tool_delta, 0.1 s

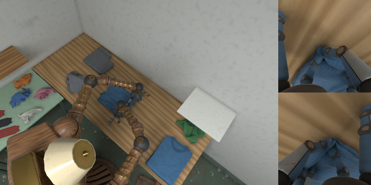R -86 1698 703, -7 99 8, -64 -11 76, 3, tips 0 -3 178, 123 0 175, 1 20 176, -124 0 174. L 60 1698 876, -7 99 8, 63 11 -77, 3, tips 0 5 176, 126 0 172, -1 -18 176, -120 0 175. Base. Camera 2520, 5 87 49, 100 -6 0

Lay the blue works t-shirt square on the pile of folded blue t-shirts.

R500499502500500500497t500528478i506500496m499462472r494500496 L500500501500500500497t500475481i495500502m501537472r504500502 B500500500
